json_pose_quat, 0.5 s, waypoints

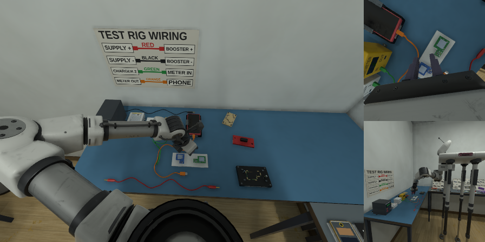R 622 -10 73, 25 -25 -94, -73 -69 -1, 28. Base. Camera 249 4 663, 67 3 -74, 5 -100 0
{"arm": {"position": [0.622, -0.010, 0.073], "rotation": [0.067, 0.903, -0.389, 0.167], "gripper": 0.028}, "base": [0.000, 0.000, 0.000]}

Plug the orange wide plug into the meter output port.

{"arm": {"position": [0.548, 0.014, 0.068], "rotation": [0.112, 0.755, -0.633, 0.126]}}
